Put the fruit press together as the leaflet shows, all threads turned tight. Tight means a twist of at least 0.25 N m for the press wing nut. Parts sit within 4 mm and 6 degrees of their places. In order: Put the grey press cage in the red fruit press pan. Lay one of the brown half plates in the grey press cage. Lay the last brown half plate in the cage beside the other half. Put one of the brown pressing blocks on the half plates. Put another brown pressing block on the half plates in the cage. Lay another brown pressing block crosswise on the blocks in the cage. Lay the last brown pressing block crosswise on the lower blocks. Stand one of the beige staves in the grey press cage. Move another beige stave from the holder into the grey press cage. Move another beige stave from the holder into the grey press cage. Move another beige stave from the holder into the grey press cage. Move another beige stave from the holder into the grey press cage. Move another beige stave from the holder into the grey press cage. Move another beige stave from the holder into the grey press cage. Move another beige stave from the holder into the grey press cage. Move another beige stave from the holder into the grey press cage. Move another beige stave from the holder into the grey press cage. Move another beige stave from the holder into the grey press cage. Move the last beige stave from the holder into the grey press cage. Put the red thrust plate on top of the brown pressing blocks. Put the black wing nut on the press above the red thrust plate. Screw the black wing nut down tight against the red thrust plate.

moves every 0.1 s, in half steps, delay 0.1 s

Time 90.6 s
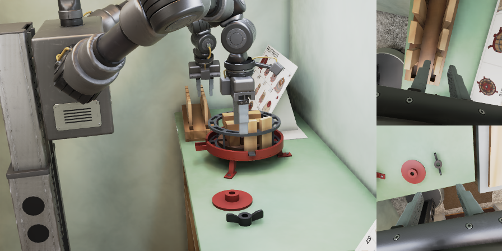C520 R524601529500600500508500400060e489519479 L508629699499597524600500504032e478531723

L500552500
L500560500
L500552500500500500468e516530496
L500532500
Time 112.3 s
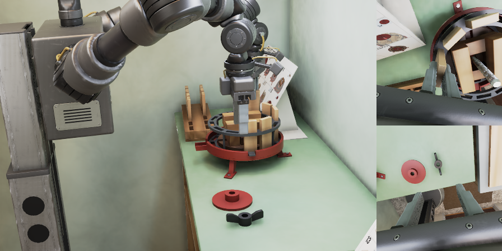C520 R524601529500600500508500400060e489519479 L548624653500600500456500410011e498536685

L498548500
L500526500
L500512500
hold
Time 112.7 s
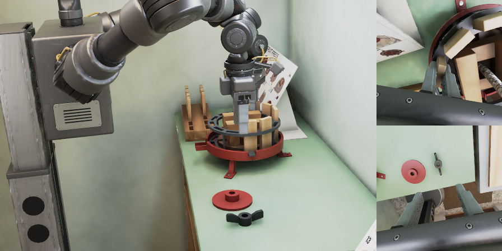C520 R524601529500600500508500400060e489519479 L548631653500600500456500410011e499540686

hold
L498502500500500500510
L498502500500500500508
hold
L500502500
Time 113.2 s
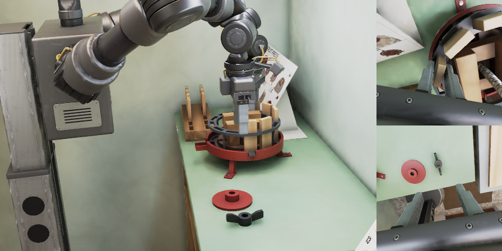C520 R524601529500600500508500400060e489519479 L548631653500600500456500410019e499540686

L500486500
L500462500
L494444506500496500500
L481446517500488498500
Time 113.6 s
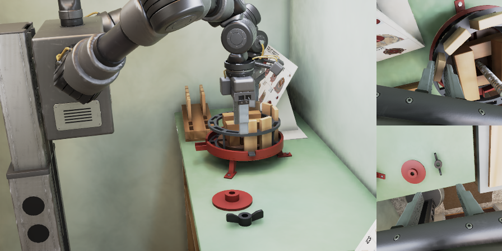C520 R525601529500600500508500400060e489519479 L547624653500600500457500410019e498535686

L461462541498470496500
L440488566498448494500
L426508584498428492513
L422518586498414490500e449510615
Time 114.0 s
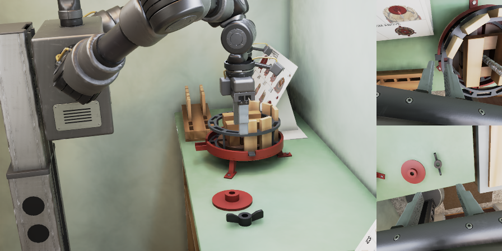C520 R524601529500600500508500400060e489519479 L537620665505600500489501401019e490533705

L424518582500408490500e447504595
L428516576502406490500e448490571
L430518576504404490500e454492557
L432516576506404492500e461496547
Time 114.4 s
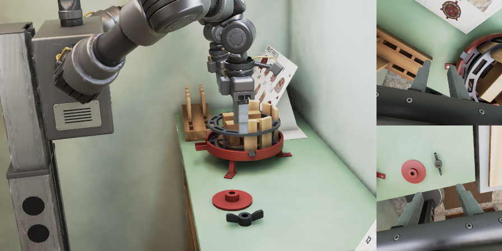C520 R524601529500600500508500400060e489519479 L522623681511599506552500415032e480532721

L430518578508404494500e465488535
L424518582508404494500e463486531
L420518584510408494500e461496539
L415518588510414498500e457508547
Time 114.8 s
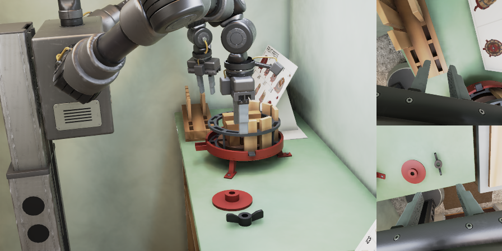C520 R524601529500600500508500400060e489519479 L506626697507598518594499465032e472531730

L422518582508428500500
L438514564506448500500
L461510539504472500500
L482506515
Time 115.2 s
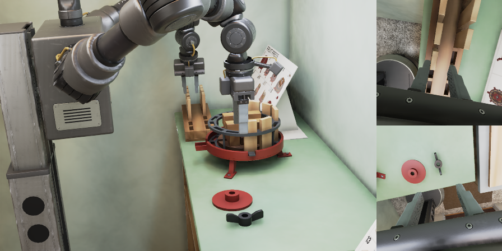C520 R524601529500600500508500400060e489519479 L494629711500597523600499503032e464534738

L496502502502498502500
hold
hold
L498528502
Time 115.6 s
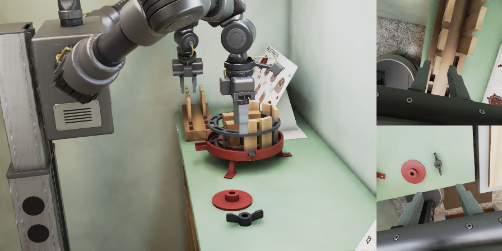C520 R524601529500600500508500400060e489519479 L493629711499597524600500504032e464534738

L498554502
L500564502
L502552500500500500468
L500532500
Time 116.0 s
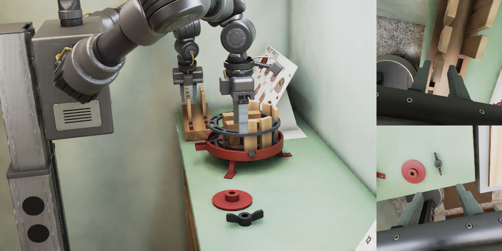C520 R525601529500600500508500400060e489519479 L493640712498597524600501504032e467541738

hold
hold
hold
hold
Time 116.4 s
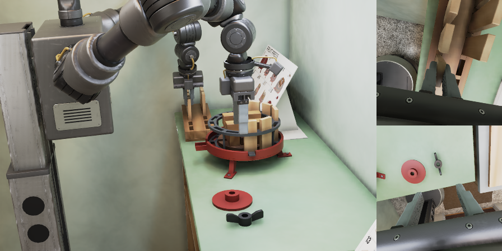C520 R524601529500600500508500400060e489519479 L493641712499597524600500504011e468542738

L500498500
L500474500e490474500
L500444498e480452499
L500408498e468420489
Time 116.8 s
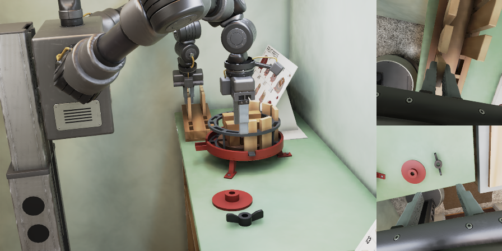C520 R525601529500600500508500400060e489519479 L493636712499597524600500504011e466538738

L500388498e458406485
L502386496500502500500e456414483
L508400488500508500500e470442485
L527430467500524500500
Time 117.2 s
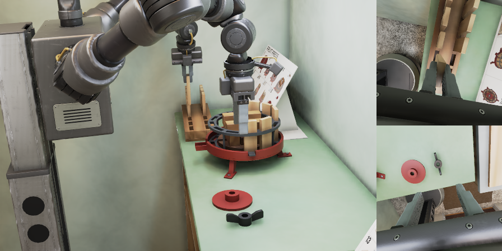C520 R524601529500600500508500400060e489519480 L494613710500597524600500502011e458521735

L548460441500546502500
L566480420502570502500
L575486408500586500500
L571488408500592498500
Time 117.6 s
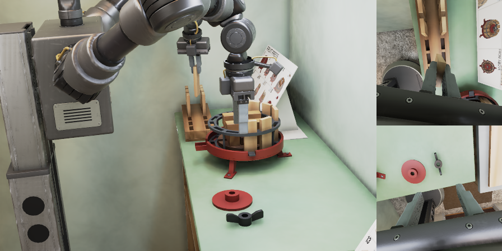C520 R525601529500600500508500400060e489519480 L505607696509597523591501459011e466517725

L564488414498594498500e529490461
L558490422498596500500e523492469
L556492426498596500500e519498477
L556494426498596498500e519506483
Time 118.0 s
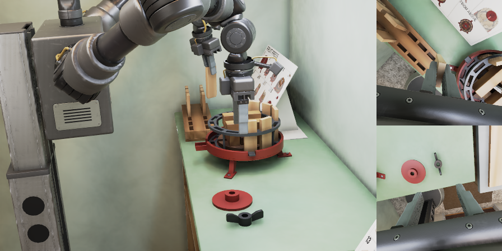C520 R524601529500600500508500400060e489519479 L518605679521597512546501411011e471515718

L554492426498596498500e519506483
L552490425498596498500
L548490427498594500500
L546492429500594500500
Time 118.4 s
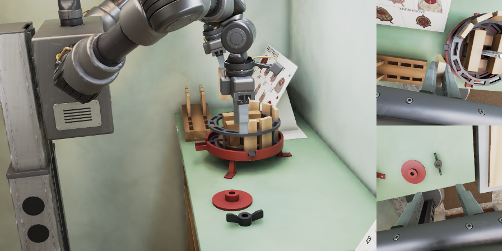C520 R524601529500600500508500400060e489519479 L528603664523597495481500402011e476517714

L546492429500594498500e527504463
L546492427498596498500e529502453
L546492427498596500500e532500441
L548490427500594500500
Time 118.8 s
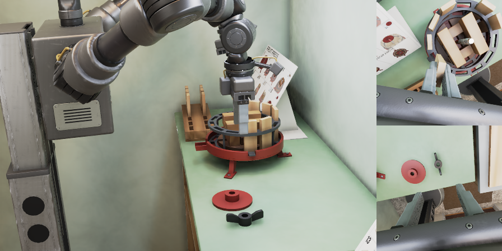C520 R524601529500600500508500400060e489519479 L538601649515597481424500435011e482517704

L548490425500594498500
L550490421500596498500
L554492418500594500500
L561492412500590500500
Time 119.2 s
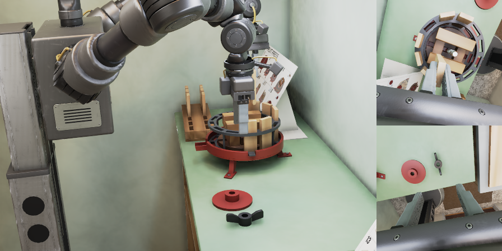C520 R524601529500600500508500400060e489519480 L548598634500597476400499496011e490518682

L561496410500584498500
L550516425500564498500
L535538449500540498500
L519554479498518500500
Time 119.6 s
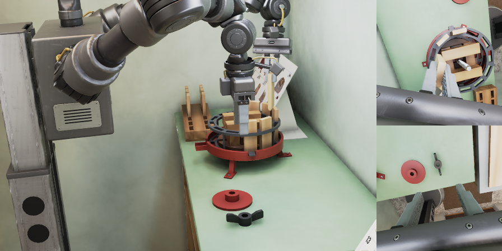C520 R524601528500600500508500400060e489519479 L558601618490597479409499542011e496528654

L506556496
L500538504
L500516502
hold
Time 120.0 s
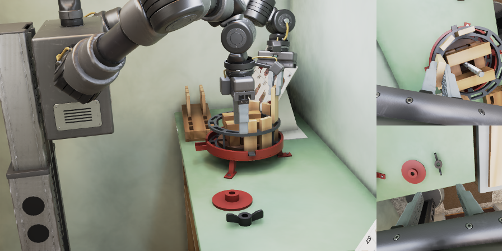C520 R525601529500600500508500400060e489519479 L559609618489597478410500544011e498533654

hold
hold
L500504502
L498510500498500500500
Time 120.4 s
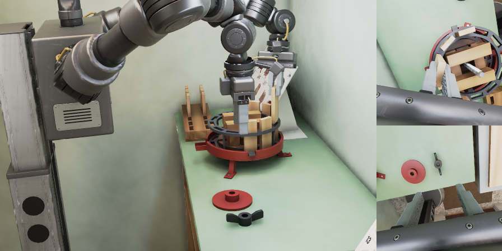C520 R524601529500600500508500400060e489519479 L559609618489597478410500544011e498533654

L498518500
L500526500
L500542500
L500556500
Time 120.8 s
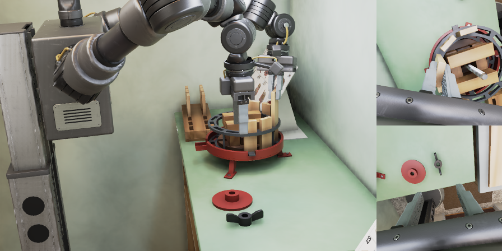C520 R524601529500600500508500400060e489519479 L559615618489597477410500544011e499535655

L500566500
L500566500
L500558500
L498548500e510536500
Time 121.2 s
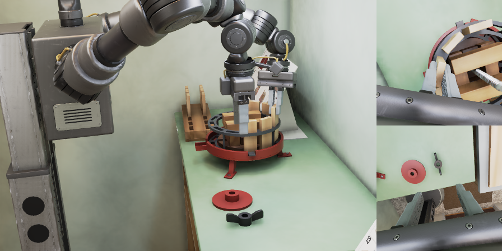C520 R524601529500600500508500400060e489519479 L559627618489597477410500544011e501543655

L500528500e506524498
hold
hold
hold
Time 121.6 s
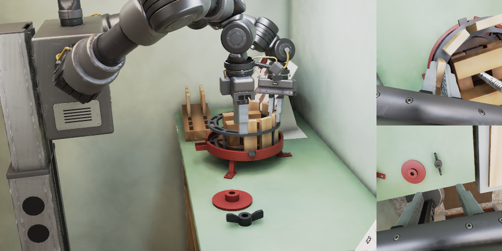C520 R524601529500600500508500400060e489519479 L559630618489597477410500544011e502546655

L500502500500500500510
L500502500500500500508
hold
hold
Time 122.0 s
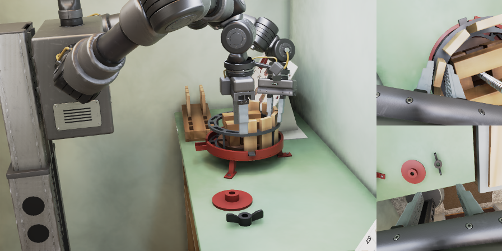C520 R524601529500600500508500400060e489519479 L559630618489597478410500544019e502546655

L498490500
L498470500
L500442502
L500418500
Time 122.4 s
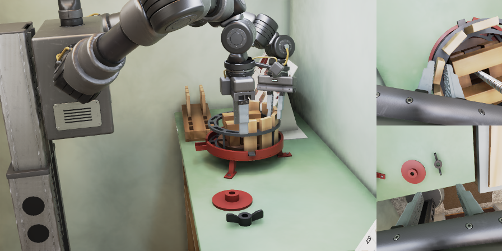C520 R525601529500600500508500400060e489519479 L559624618489597478410500544019e501542655

L500416500500500500531
L498432500
L498460500
L500484500
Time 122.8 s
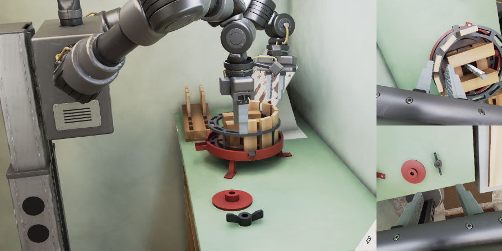C520 R524601529500600500508500400060e489519479 L559610618489597478410500544038e499533654

hold
hold
hold
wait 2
B500500505
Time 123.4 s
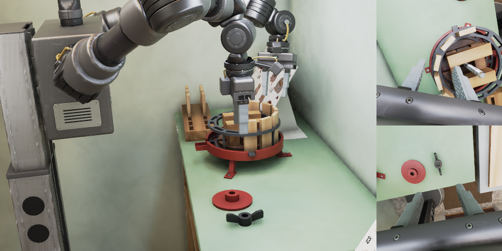C520 R524601529500600500508500400060e489519479 L559609618489597478410500544050e498533654

B500500518
B500500531
L500502506 B500500535
R502500506 L499502508 B499500525
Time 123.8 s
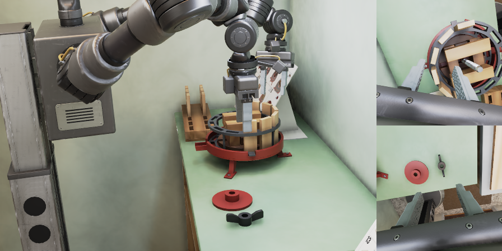C520 R529601536500600500514500401060e498519486 L558609627491597477408500538050e494533661

B495500509
R497502494 L497498492 B484500502
B469500501
B454499503
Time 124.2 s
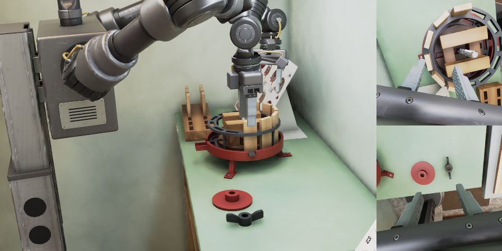C520 R527601538499600500516500401060e493519485 L555610630490597476407500536050e488533660

B447499505
B447499507
R484494498 B455499506
B466499505
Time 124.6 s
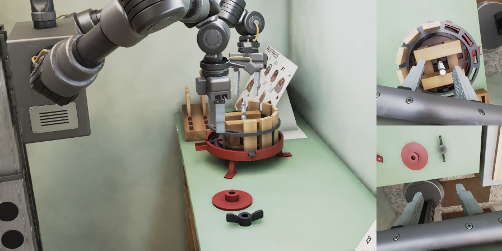C520 R503600533501600500516500401060e472519480 L531608624492597477407501536050e466533655

B484499504
B497499496
B502499477
L498500498 B501499456
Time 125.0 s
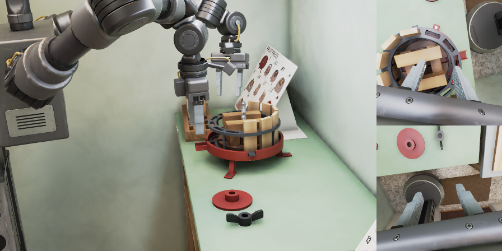C520 R500601532500600500516500401060e467519478 L527610623491597477407500536050e463533653

R487498491 B500499446
B499499448
B500499459
R506502506 B501499479
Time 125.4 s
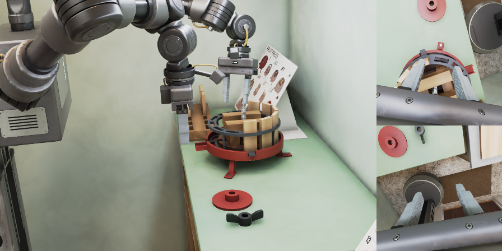C520 R488601512500600501502501400060e449519465 L528609599488597479413500549050e471534639

L505504512
R502500508 L501502510
hold
hold
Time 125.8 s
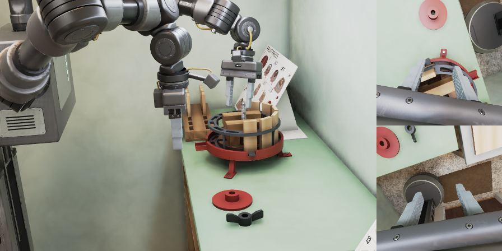C520 R487601512500600500500500400060e448519465 L529609598487597478414500551050e472533638

hold
hold
hold
hold
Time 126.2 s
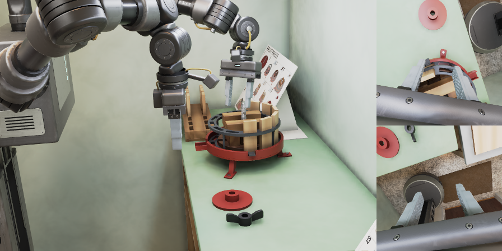C520 R487601511500600500500500400060e448519465 L529609597487597479414500551050e472533638

hold
hold
R500500500 L500498500 B500500500
R500488500e500486500 L500488500e500486500
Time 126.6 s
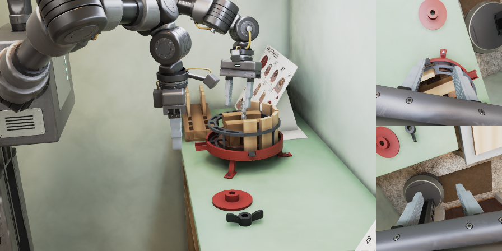C520 R487601511500600500500500400060e448519465 L529609597487597479414500551050e472533638

R500468502e500468500 L500470502e500468500
R498454500e500454500 L498454500e500454500
R498448500e498450500 L498448500e498450500
R498450500e498452500 L500450500e498452498
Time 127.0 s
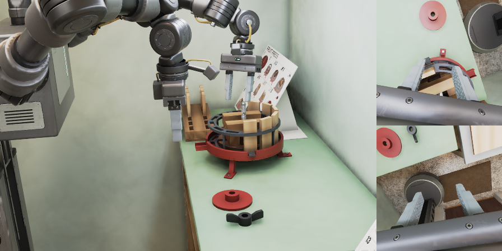C520 R487594511500600500500500400060e448511465 L529602597487597478414500551050e471525638

R500458500e500456500 L500460500e500456500
R502476500e504466500 L500476500e502468502
hold
hold
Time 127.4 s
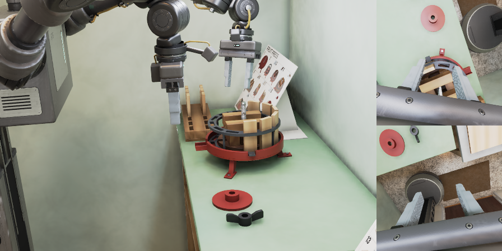C520 R487586511500600500500500400060e448504465 L529594597487597479414500551050e472518638

hold
hold
R498500500
E501500
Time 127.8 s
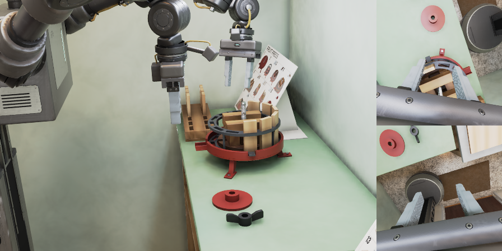C520 R487586511500600500500500400060e448505465 L529594597487597478414500551050e472519638

E516500
E541500
E564500
E570500
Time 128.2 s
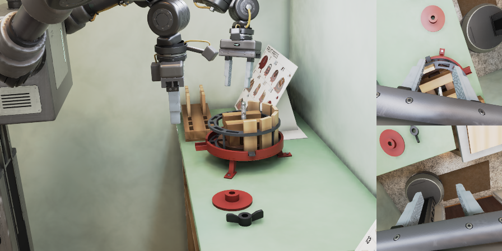C520 R487586511500600500500500400060e448505465 L529594597487597478414500551050e472519638

E554500
hold
hold
hold
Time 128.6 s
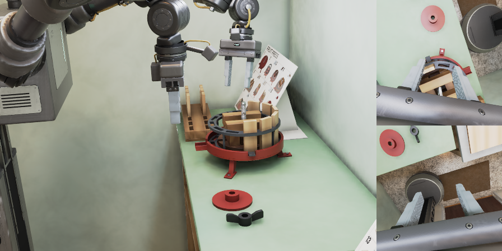C520 R487586511500600500500500400060e448505465 L529594597487597478414500551050e472518638

hold
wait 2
L495508526500498500482
L491518556502496499500
L486526591502492499500
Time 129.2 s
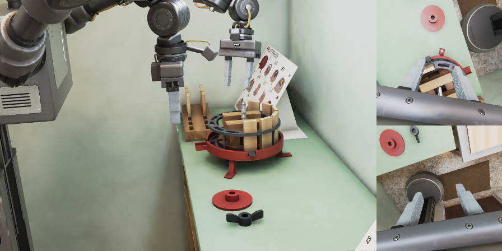C520 R487586511500600500500500400060e448505465 L529595600488597479413500550048e472517644

L480532613504488499500e504488607
L479534623505486497500e502496616
L477536624507486498500e496504615
L477536624507484498500e490508613
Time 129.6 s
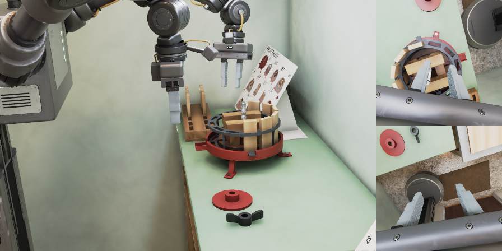C520 R487586512500600500500500400060e448505465 L525602623491598481410501543032e472515667

L477536624507482498500e487514608
L479536625509480498500e483520603
L479536625509480498500e480526598
L479536625509480498500e476524591
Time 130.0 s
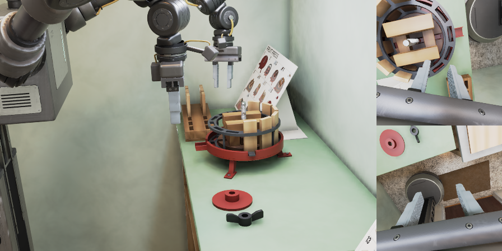C520 R487586511500600500500500400060e448505465 L520609648495599485405500530032e469519689

L479536625509480498500e473526586
L478536627511480499500e469530583
L477536624511480499500
L477536624509480498500e466532572
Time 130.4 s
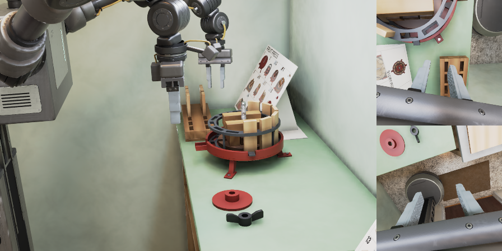C520 R487586511500600500500500400060e448504465 L516616674499600491401500517032e462525706

L479536625508482500500e466536565
L478536627508482500500e463530560
L476536626508484500500
L477534622506486500500
